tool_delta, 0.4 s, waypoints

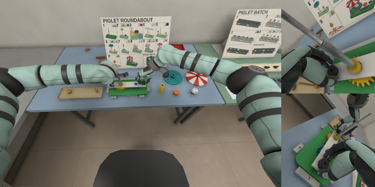R 17 461 378, 0 100 0, -100 0 -1, 29, tips 12 18 104, 20 60 105, 5 60 105. L -173 459 370, 1 100 0, 52 0 -86, 31, tips 13 -18 105, 21 -62 106, 5 -61 105. Base. Head 1 46. Camera 517, 0 84 54, 100 0 0

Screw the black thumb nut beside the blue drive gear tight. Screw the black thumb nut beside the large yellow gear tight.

R502501499500501499495t501505500i500496500m500495500 L498501500500499500492t500494500i499508500m500505500 B500500500
